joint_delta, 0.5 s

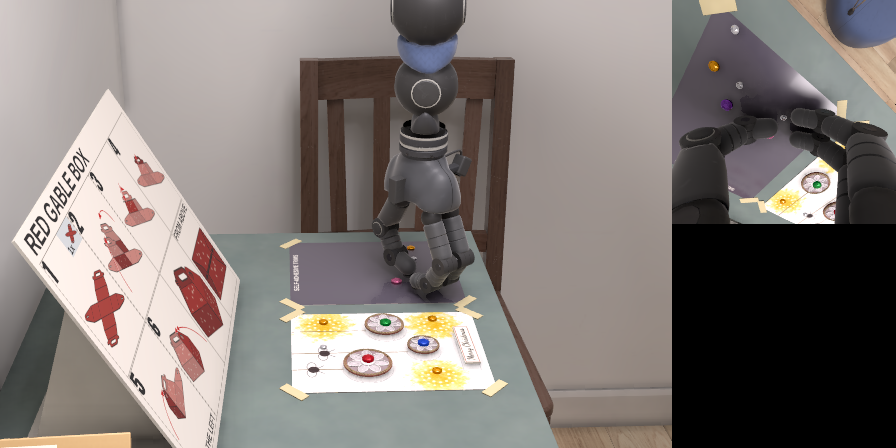R joints -23 112 -6 128 -54 -1 47, 466 -558 809, 0 0 -100, 9 100 0, 14, tips 0 -19 159, 15 17 161, -15 18 160. Torso joints 640. Base. Camera 1353 211 1426, -63 -66 -42, -73 69 1

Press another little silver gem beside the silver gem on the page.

R486497506496504494497501t500500500i500500500m500500501 B500500500
